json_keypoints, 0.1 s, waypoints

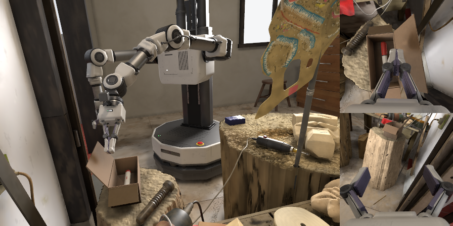R 585 -148 65, 56 83 -9, 81 -51 29, 96. L 826 180 136, 58 39 -72, 56 -83 0, 0. Camera 1148 625 383, -79 -55 -29, -55 83 -7
{"right": {"points": [518.4, -246.7, 75.2, 538.3, -117.9, 47.5, 632.0, -177.3, 81.5]}, "left": {"points": [757.2, 134.1, 222.6, 832.0, 172.0, 136.2, 820.8, 188.6, 136.1]}}

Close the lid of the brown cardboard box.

{"right": {"points": [518.6, -246.7, 75.1, 538.5, -117.9, 47.3, 632.2, -177.2, 81.4]}, "left": {"points": [777.3, 106.1, 246.0, 858.8, 138.0, 163.3, 849.3, 155.8, 163.2]}}
